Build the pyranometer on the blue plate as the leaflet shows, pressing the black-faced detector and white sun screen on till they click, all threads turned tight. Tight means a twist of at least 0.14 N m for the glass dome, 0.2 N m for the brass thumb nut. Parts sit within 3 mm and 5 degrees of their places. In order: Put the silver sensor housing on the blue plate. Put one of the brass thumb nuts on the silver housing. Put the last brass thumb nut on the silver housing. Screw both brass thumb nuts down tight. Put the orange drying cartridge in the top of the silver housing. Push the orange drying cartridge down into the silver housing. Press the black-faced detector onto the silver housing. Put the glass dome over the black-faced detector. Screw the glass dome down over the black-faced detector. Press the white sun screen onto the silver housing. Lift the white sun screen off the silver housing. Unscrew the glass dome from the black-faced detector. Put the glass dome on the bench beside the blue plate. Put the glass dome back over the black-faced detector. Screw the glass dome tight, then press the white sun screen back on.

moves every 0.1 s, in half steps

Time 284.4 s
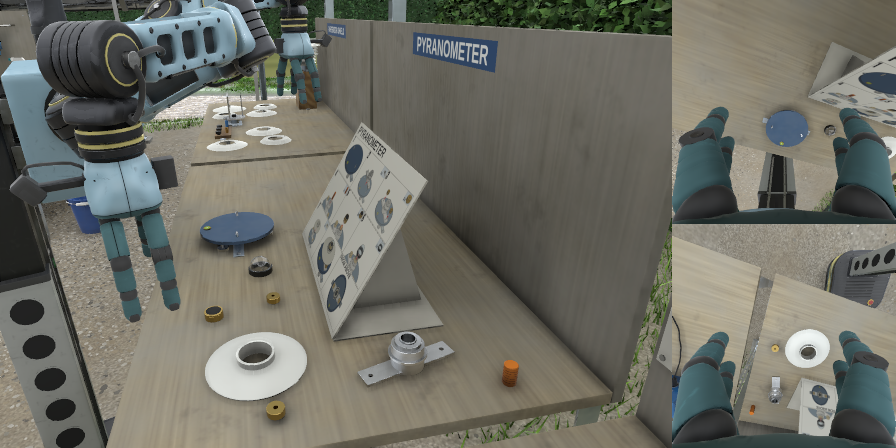C524 R447560365500600500451500587112t519434631i519566631m481566631r481434631e464504440 L478541542500600500549500413112t519566631i519434631m481434631r481566631e403501557

R497498501 L496500500
B500497497
B501489488
B502477476
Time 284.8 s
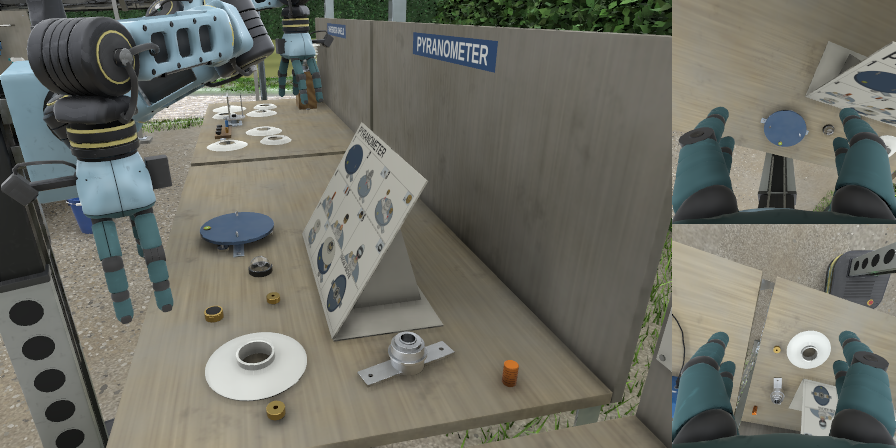C524 R445559362500600500453500588112t519434631i519566631m481566631r481434631e464504437 L480541539500600500547500412112t519566631i519434631m481434631r481566631e405501554

B502466464
B502456455
L501498489 B502449447
B502445443
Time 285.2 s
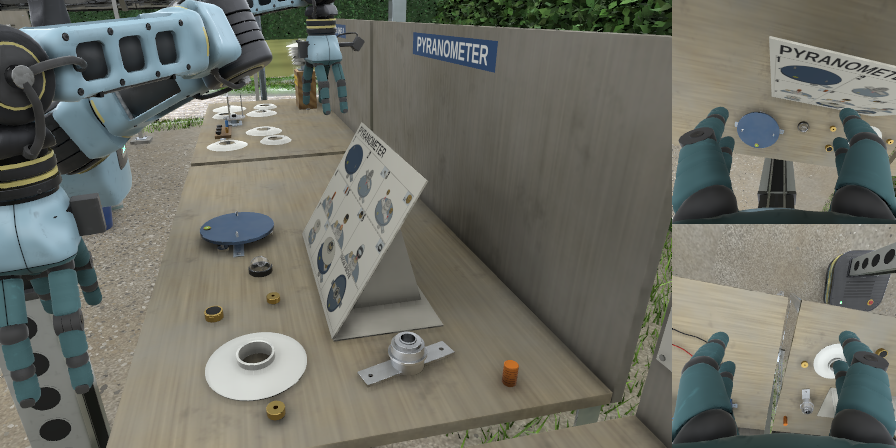C524 R438560335499600500465500594112t519434631i519566631m481566631r481434631e466505410 L496541504500600500535500406112t519566631i519434631m481434631r481566631e422501533

B501445441
B501446443
B502450447
B502456453
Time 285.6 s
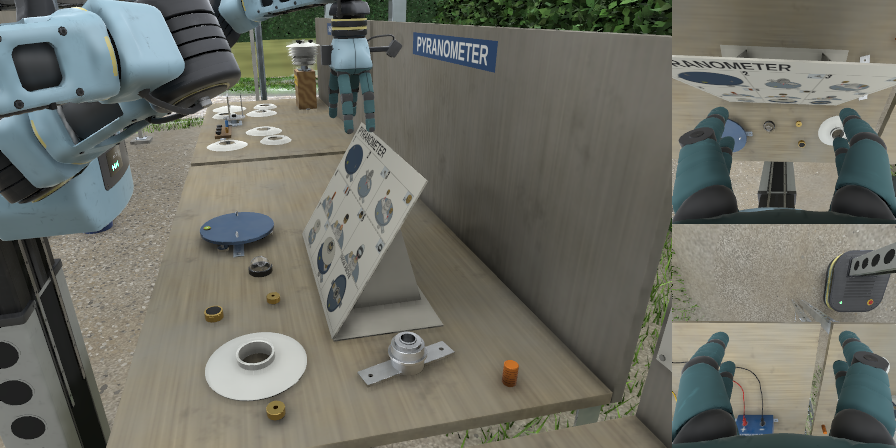C524 R423560304500600500481499598112t519434631i519566631m481566631r481434631e463504374 L508540463500600500519500402112t519566631i519434631m481434631r481566631e440501503

B502465462
B501475474
B501487486
hold
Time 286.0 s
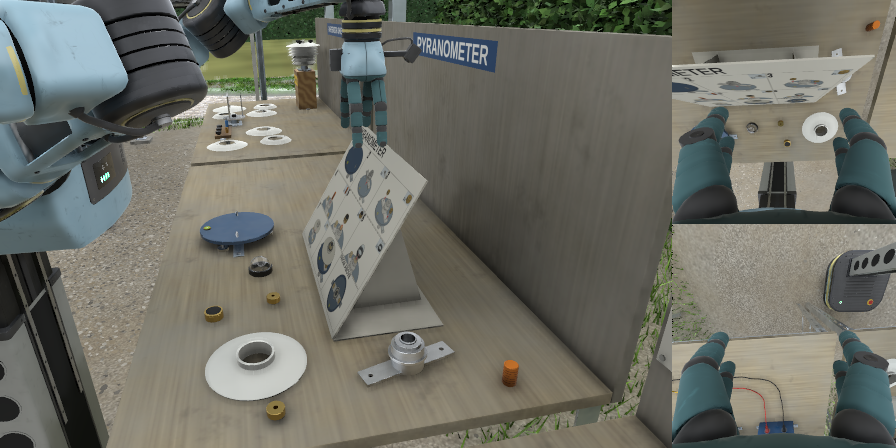C524 R416561292500600501487499599112t519434631i519566631m481566631r481434631e460504356 L511541445500600501513501401112t519566631i519434631m481434631r481566631e447501487

hold
hold
hold
hold
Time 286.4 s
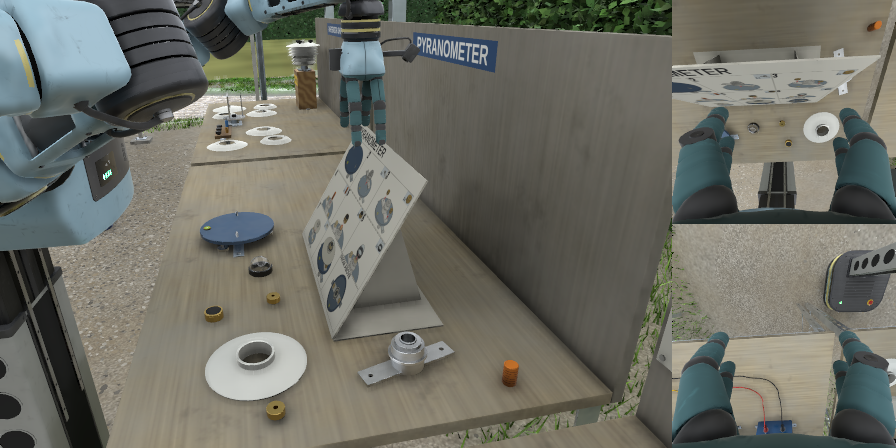C524 R416560294500600500487500599112t519434631i519566631m481566631r481434631e460504356 L511541447500600500513500401112t519566631i519434631m481434631r481566631e447501487

hold
hold
hold
hold
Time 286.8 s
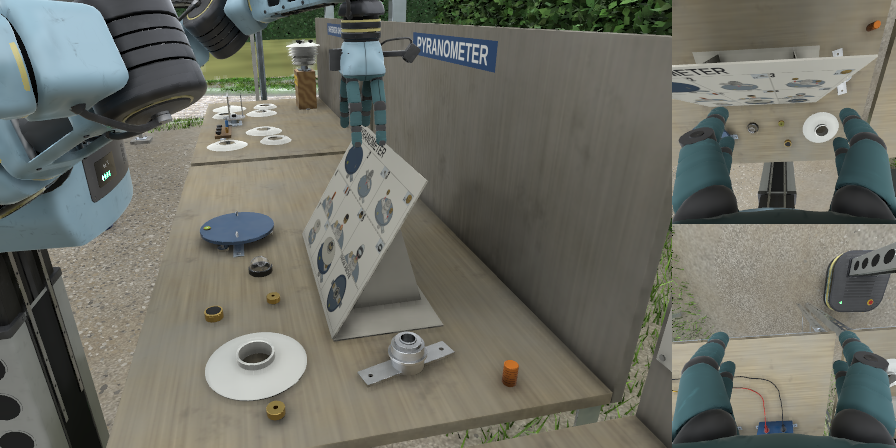C524 R416560293500600500487500599112t519434631i519566631m481566631r481434631e459504356 L511541446500600500513500401112t519566631i519434631m481434631r481566631e447501487

hold
hold
hold
hold
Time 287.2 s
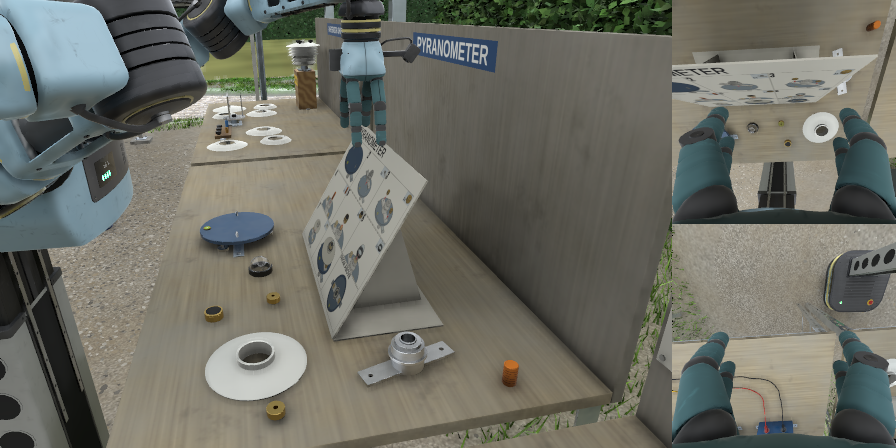C524 R416560293500600500487500599112t519434631i519566631m481566631r481434631e459504356 L511541446500600500513500401112t519566631i519434631m481434631r481566631e447501487

R496496505
R480488510502508505500
R442468523506526516500
R391436549511554532500e494504481
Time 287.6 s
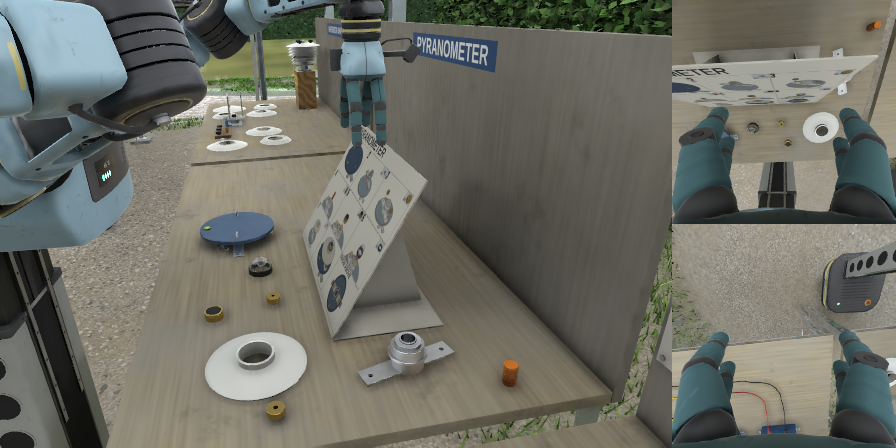C524 R412558295496600502494498600112t519434631i519566631m481566631r481434631e459505356 L511541446500600500513500401112t519566631i519434631m481434631r481566631e447501487

R342396588517588548500e487504472
R313354638519624565500e484506463
R312314695520656579500e482512455
R349288747519682589500e481514453
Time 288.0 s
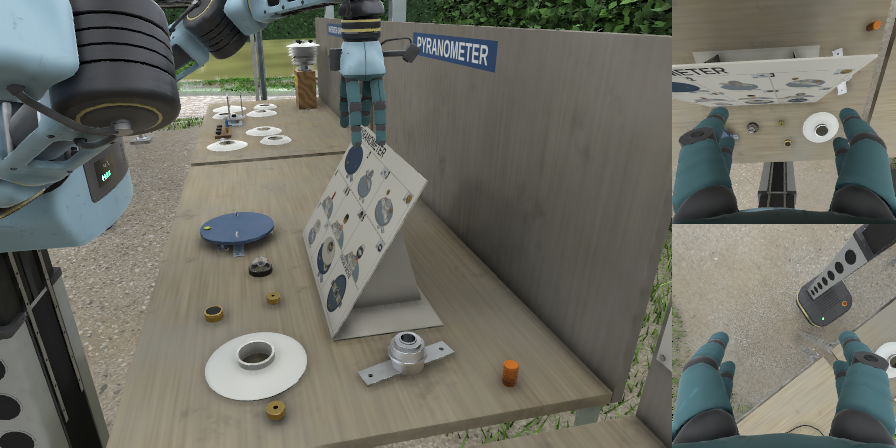C524 R384536316471593522556498583112t519434631i519566631m481566631r481434631e457505351 L511541446500600500513500401112t519566631i519434631m481434631r481566631e447501487

R410278781514698594500e479516452
R486292789512704595500e480520455
R553320770509698591500e481522457
R598360728508678580500e484522463
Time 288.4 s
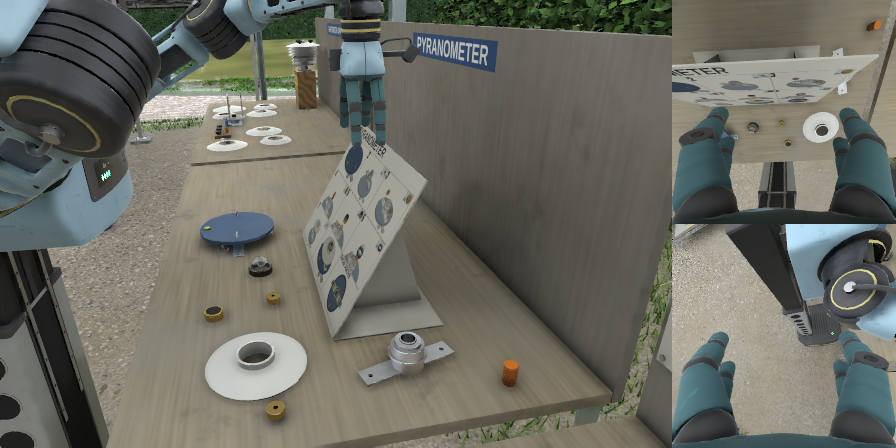C524 R380504360474577558593536495112t519434631i519566631m481566631r481434631e454507344 L511541446500600500513500401112t519566631i519434631m481434631r481566631e447501487

R611400674506648565500e485518471
R596436618506610547500e491516478
R562466568505568527500
R531482533505536513500
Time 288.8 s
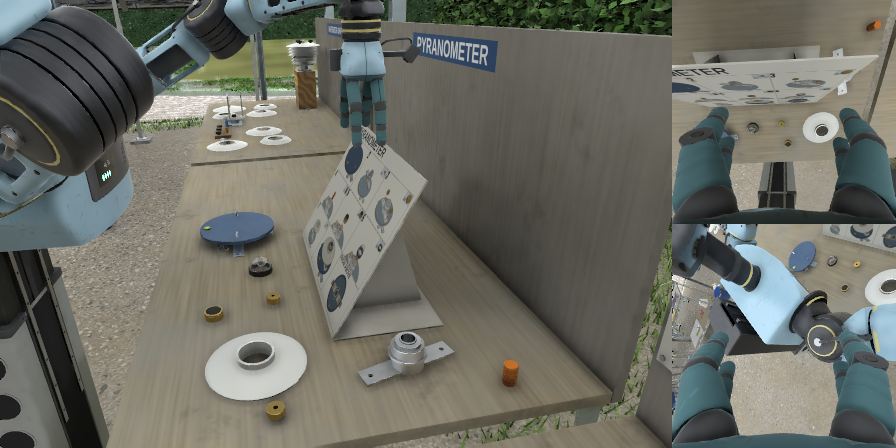C524 R395494378492572569565556449112t519434631i519566631m481566631r481434631e452508341 L511541446500600500513500401112t519566631i519434631m481434631r481566631e447501487

hold
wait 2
R498500504
hold
R500498504500502500500
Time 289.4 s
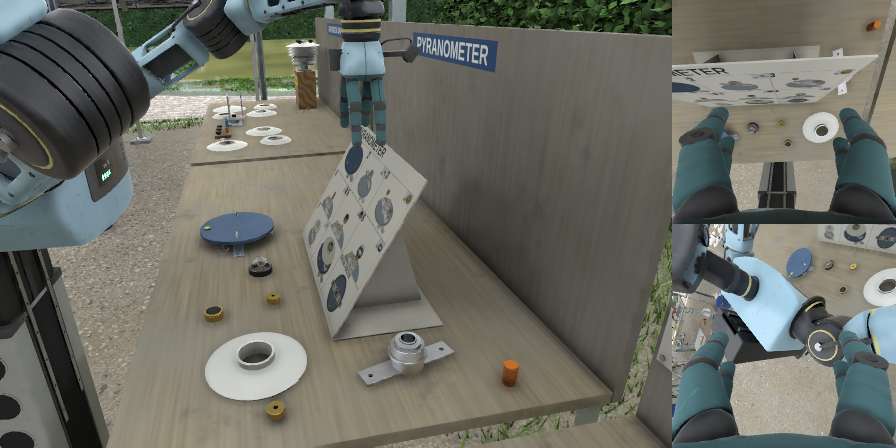C524 R396493379494571570562558447112t519434631i519566631m481566631r481434631e452509340 L511541446500600500513500401112t519566631i519434631m481434631r481566631e447501487

R506492514500508504500
R521484530499518511500
R542476551498532521500e491512482
R570470570499548530500e485518472
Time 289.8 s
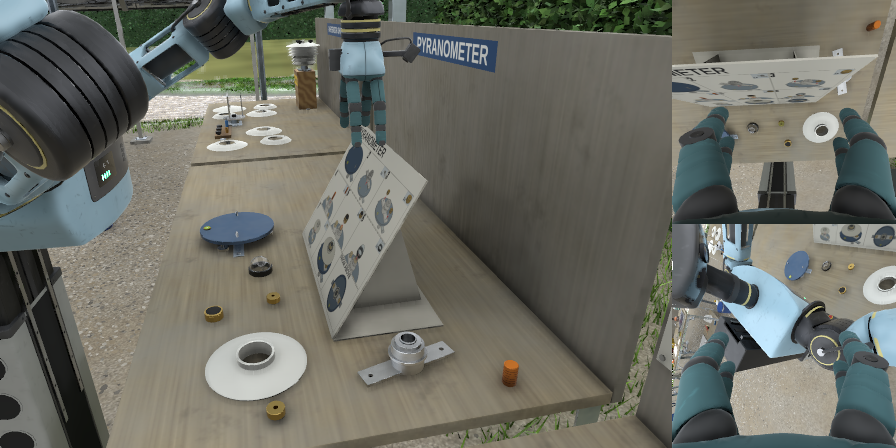C524 R399492382496571570555560442112t519434631i519566631m481566631r481434631e451509339 L511541446500600500513500401112t519566631i519434631m481434631r481566631e447501487

R606472585499564539500e476526462
R644482588498580546500e470530456
R686502584495594551500e466536452
R722530566492606554500e458538449
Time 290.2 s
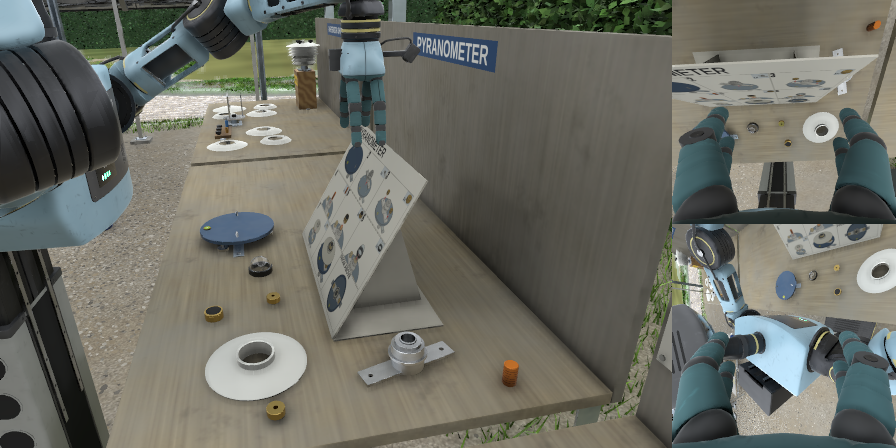C524 R419488395505573568515567427112t519434631i519566631m481566631r481434631e447513334 L511541446500600500513500401112t519566631i519434631m481434631r481566631e447501487

R750568535486614556500e451540445
R762612496481620553500e445544444
R757656452475620552500e439548443
R734694407469618550500e434548448
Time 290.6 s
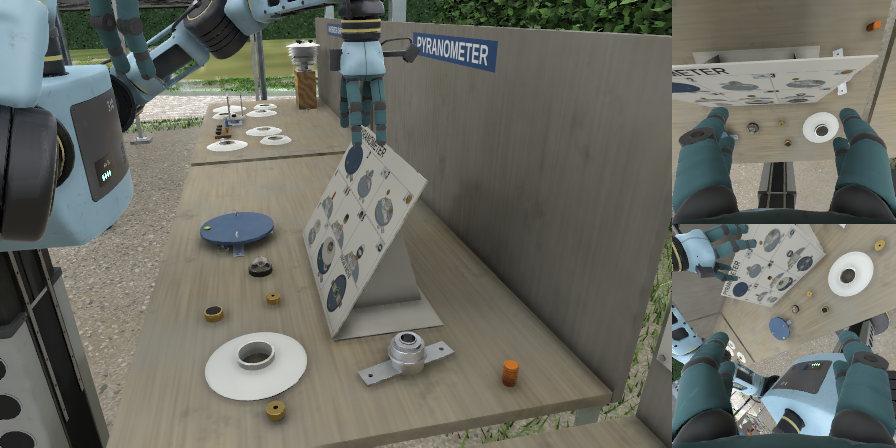C524 R458502398519582554451555432112t519434631i519566631m481566631r481434631e440519326 L511541446500600500513500401112t519566631i519434631m481434631r481566631e447501487

R696722371463610549500e429548450
R648738347459600547500e430546457
R598738336457588543500e433540465
R552726338457576539500
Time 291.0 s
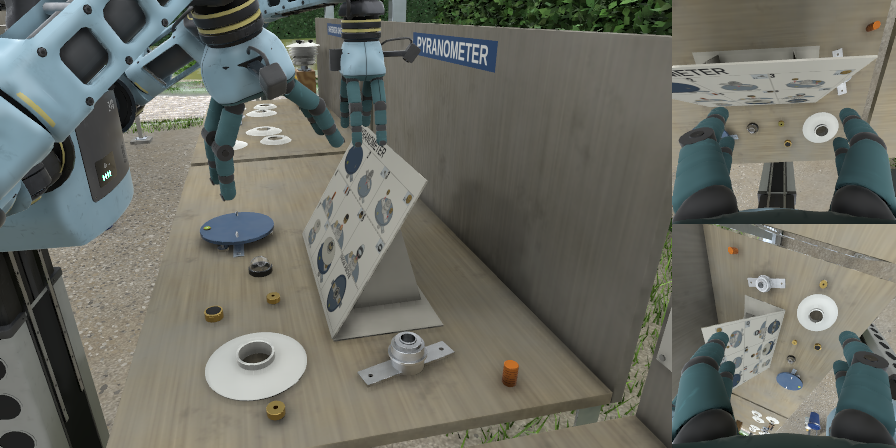C524 R486537376516595526411526463112t519434631i519566631m481566631r481434631e430526319 L511541446500600500513500401112t519566631i519434631m481434631r481566631e447501487

R515700351461562534500
R491668373465548530500
R479628401473536523500
R479586434481522515500
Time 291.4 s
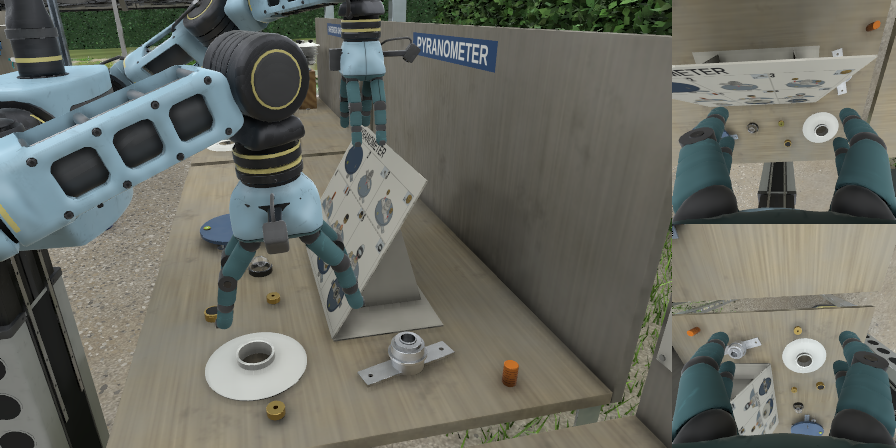C524 R487565355503600506401504488112t519434631i519566631m481566631r481434631e421531315 L511541446500600500513500401112t519566631i519434631m481434631r481566631e447501487

R486546464487512509500
R492520485
hold
hold
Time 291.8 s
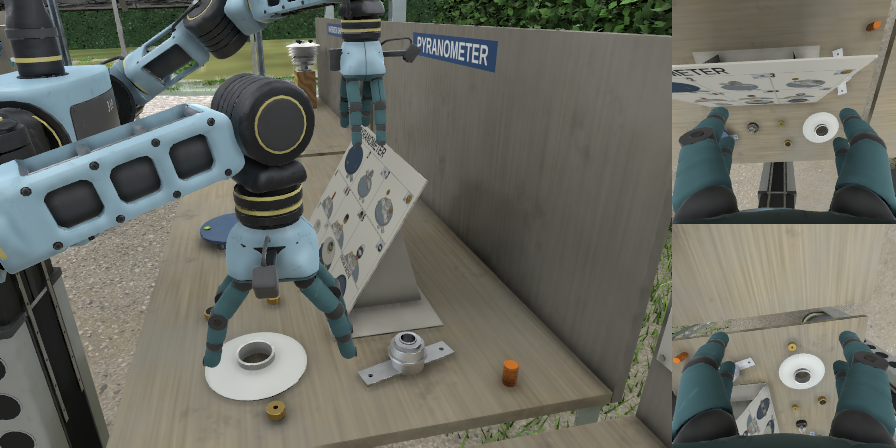C524 R486571350499600500400499493112t519434631i519566631m481566631r481434631e420532315 L511541446500600500513500401112t519566631i519434631m481434631r481566631e447501487

hold
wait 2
R496498505
R496496505
hold
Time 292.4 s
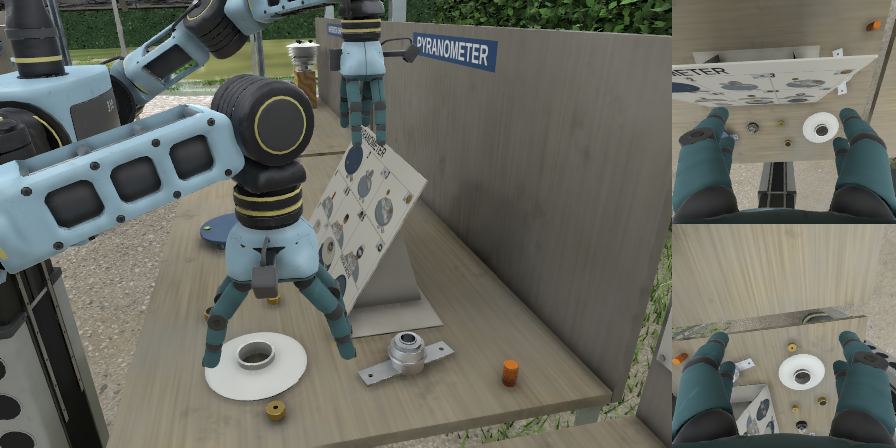C524 R486571350499600500400499493112t519434631i519566631m481566631r481434631e420532315 L511541446500600500513500401112t519566631i519434631m481434631r481566631e447501487

hold
R496498503
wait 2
L488510503t500489500i500511500m500511500r500489500
L479520503500502500500t500488500i500512500m500512500r500488500
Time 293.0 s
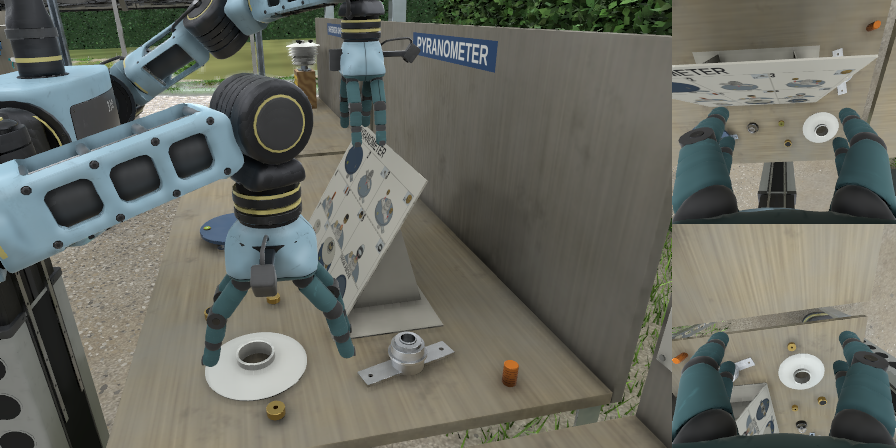C524 R485571350499600500400499493112t519434631i519566631m481566631r481434631e420532315 L511541446500600500513500401111t519563631i519436631m481436631r481564631e447501487

L465536503500506500500t500489500i500511500m500511500r500489500
L453548501500508500500t500489500i500511500m500511500r500489500
L437562501500512500500t500489500i500511500m500511500r500489500
L424570501498516499500t500489500i500511500m500511500r500489500
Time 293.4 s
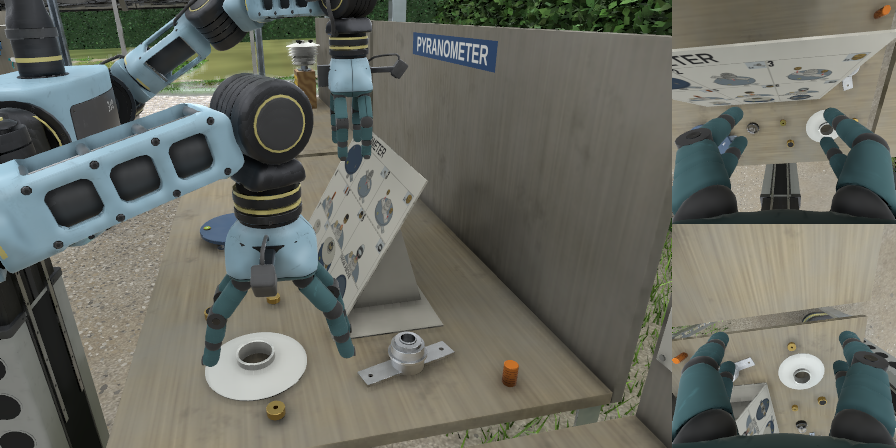C524 R485571350499600500400499493112t519434631i519566631m481566631r481434631e420532315 L505548446500600501509501400080t519547631i519451632m481451632r481549632e446497495

L411572501497520501500t500489500i500510500m500510500r500489500
L402570501499522502500t500489500i500511500m500511500r500489500
L393568501499526502500t500489500i500511500m500511500r500489500e482482551
L385568499499528502500t500488500i500511500m500511500r500489500e481482544
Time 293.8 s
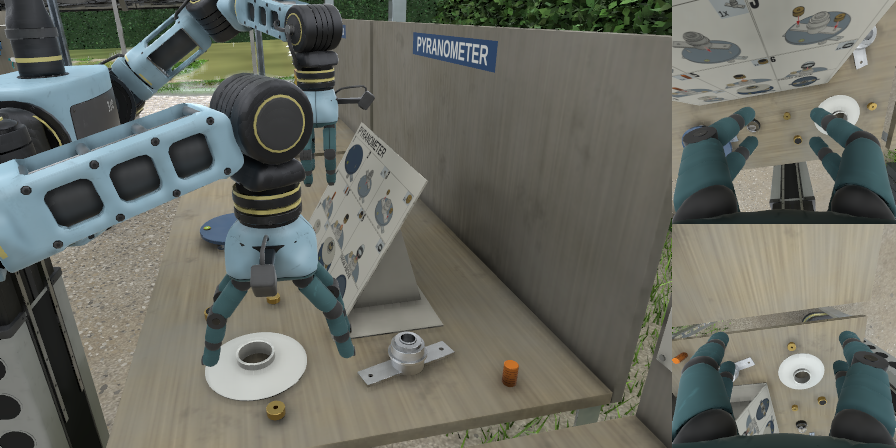C524 R485571350499600500400499493112t519434631i519566631m481566631r481434631e420532315 L491559446500600500498500400054t519533632i519464632m481464632r481536632e444494506

L380570499500530500500t500495500i500511500m500511500r500489500
L380574499499530502500t500495499i500505499m500505499r500495499
L393586501499530502500t500498499
L411600501499530502500t500493498i500509498m500509498r500491498
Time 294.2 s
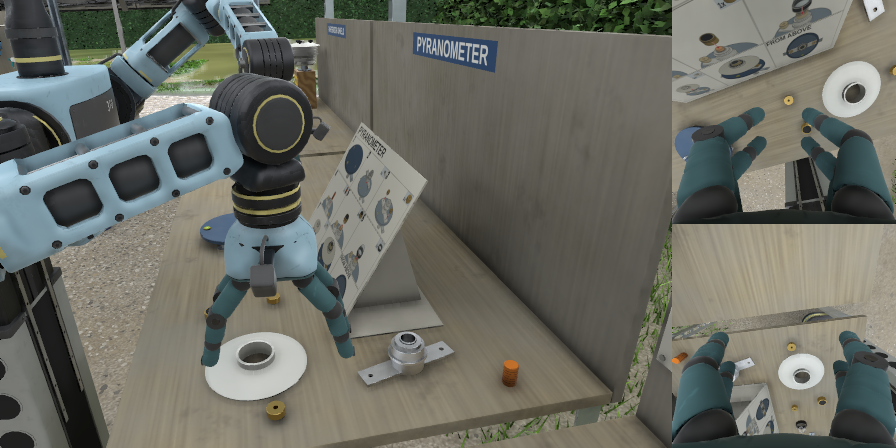C524 R485571350499600500400499493112t519434631i519566631m481566631r481434631e420532315 L473570445501600500482500402038t519526631i519472631m481472631r481528631e441492511

L433620501499528502500t500499500i500503500m500503500r500497500
L451634501499528502500t500494499i500511498m500511498r500490498e532538476
L466638501499524502500t500502501i500499501m500499501r500502501
L479630501500522500500
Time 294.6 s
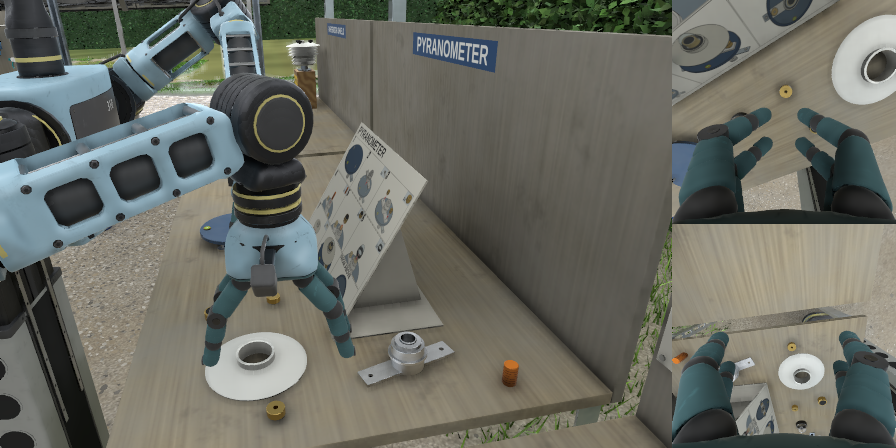C524 R485571350499600500400499493112t519434631i519566631m481566631r481434631e420532315 L465590445500600500468500405026t519521630i519480630m481480630r481521630e445497509

L488608503r500504501
L492584503
L495552502498504499500
Li500499500m500499500
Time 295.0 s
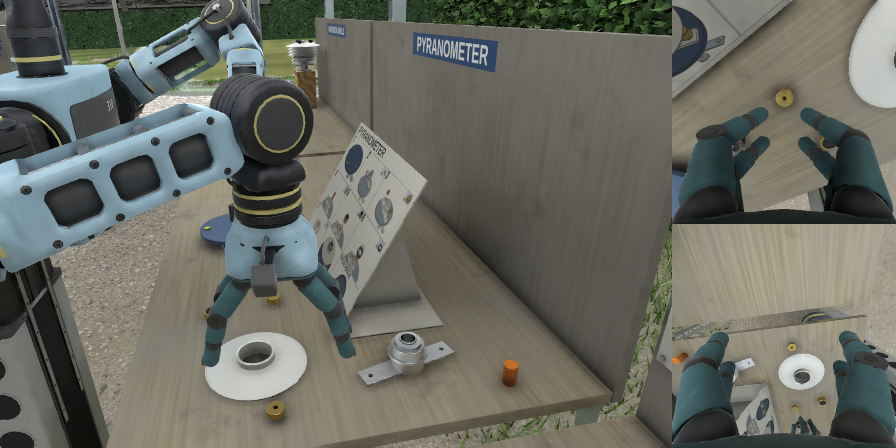C524 R485571350499600500400499493112t519434631i519566631m481566631r481434631e420532315 L464605445500600500462500408033t519525631i519476631m481476631r481525631e449504504

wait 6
L496498503
hold
hold
hold
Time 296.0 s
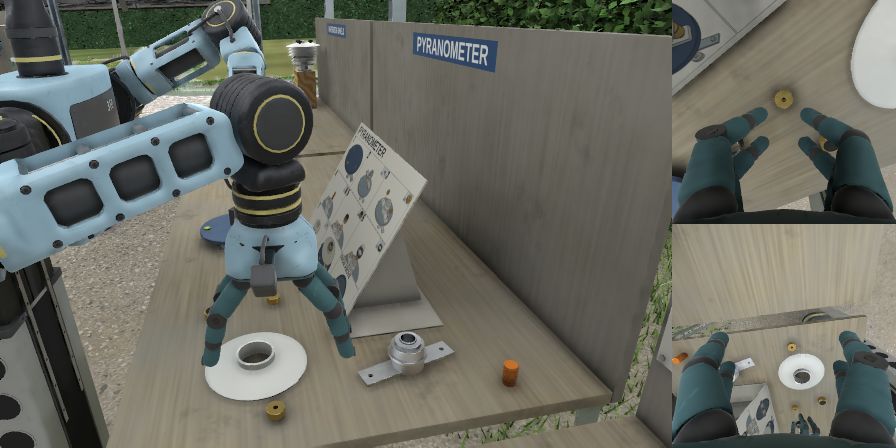C524 R485571350499600500400499493112t519434631i519566631m481566631r481434631e420532315 L463606445500600500461500408034t519525631i519475631m481475631r481525631e450504504

L499510502
L501524503
L501542503
L502550501
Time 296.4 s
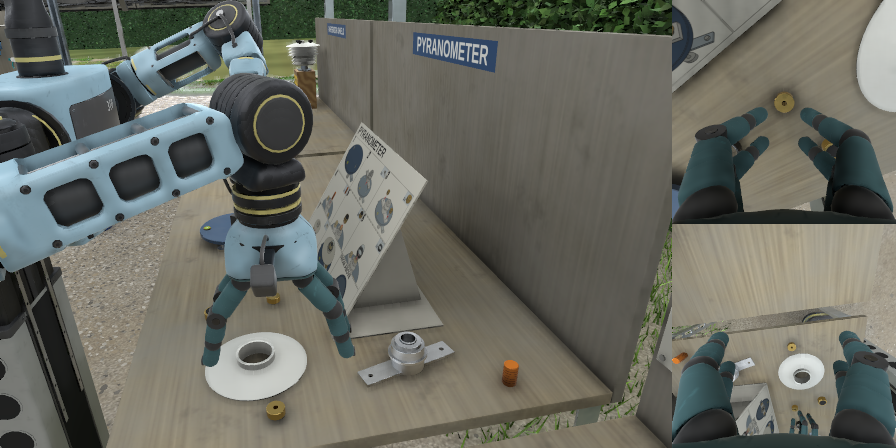C524 R485571350499600500400499493112t519434631i519566631m481566631r481434631e420532315 L464610445500600500462500408034t519525631i519475631m481475631r481525631e450506504

L499548502
L497540501
L497526501
hold
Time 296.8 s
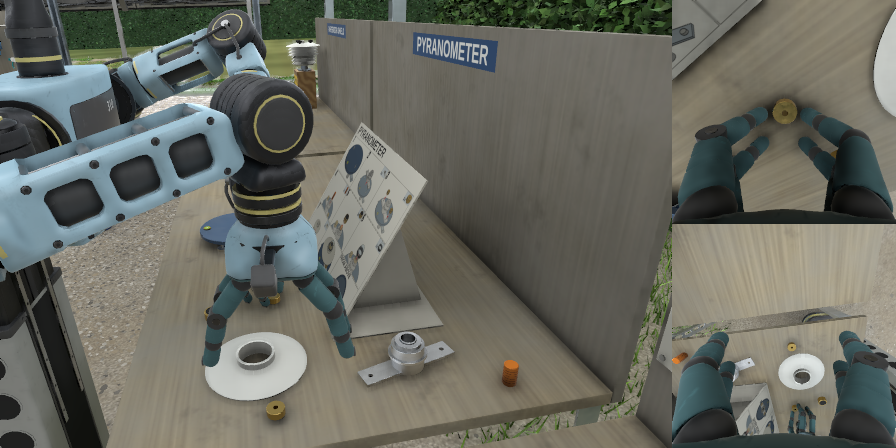C524 R485571350499600500400499493112t519434631i519566631m481566631r481434631e420532315 L464616445500600500462500408034t519525631i519475631m481475631r481525631e452510501

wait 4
L500500500
hold
hold
hold
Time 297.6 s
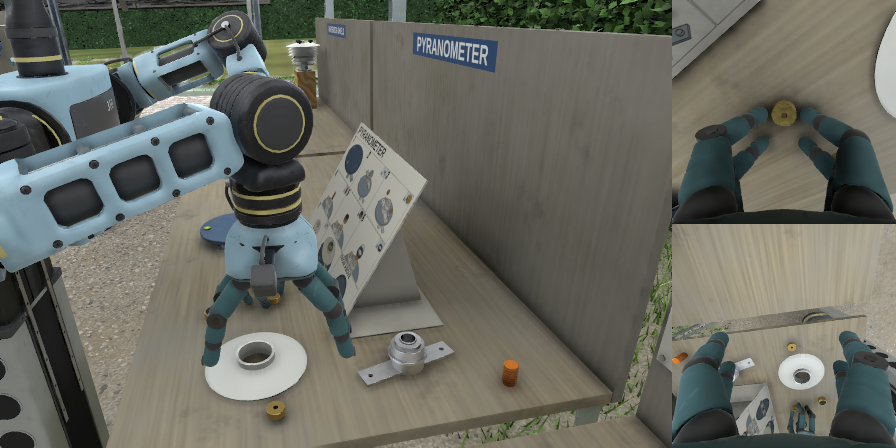C524 R485571350499600500400499493112t519434631i519566631m481566631r481434631e420532315 L464617445500600500461500408034t519525631i519475631m481475631r481525631e452510501

Rt500506500i500494500m500494500r500506500 Lt500494500i500506500m500506500r500494500
Rt500512500i500488500m500488500r500512500 Lt500488500i500512500m500512500r500488500
Rt500512500i500489500m500489500r500511500 Lt500498499i500503499m500503499r500497499
Rt500511500i500489500m500489500r500511500 Lt500496498i500508497m500508497r500493497
